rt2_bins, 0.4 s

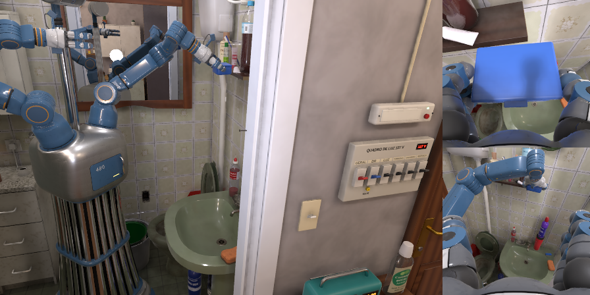R 242 -96 1651, 47 88 -7, 88 -46 4, 115, tips 0 -72 116, 15 70 117, -15 70 117. L 588 301 1565, 58 58 -57, 68 -73 -7, 91, tips 0 56 116, 15 -57 117, -16 -57 117. Camera 1213 -850 1701, -43 83 -37, 88 47 4

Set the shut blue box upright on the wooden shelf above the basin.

0 128 128 128 128 128 128 0 128 128 128 128 128 128 128 128 128 133 144 137 128 129 137 86 128 128 128 128 128 128 128 128 128
